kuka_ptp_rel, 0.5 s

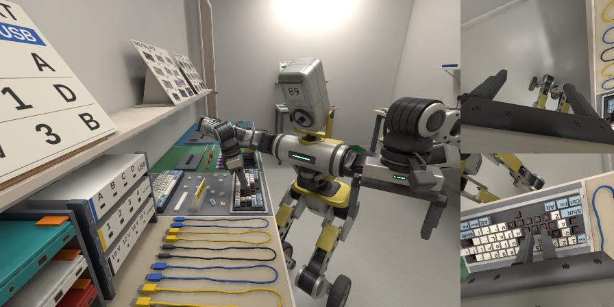R joints 115 40 -93 107 -51 89 -65, 350 -93 859, -22 24 -95, 73 69 0, 16. L joints 150 55 -126 90 -58 106 -140, 400 340 954, 0 0 -100, 19 -98 0, 110. Torso joints 163. Base. Camera 865 384 1239, -64 -68 -35, -72 69 -4

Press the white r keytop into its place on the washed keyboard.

R: PTP_REL {A1 -1.24, A2 0.62, A3 -0.56, A4 1.44, A5 -1.36, A6 -1.34, A7 0.07}
R: GRIP(13.5)
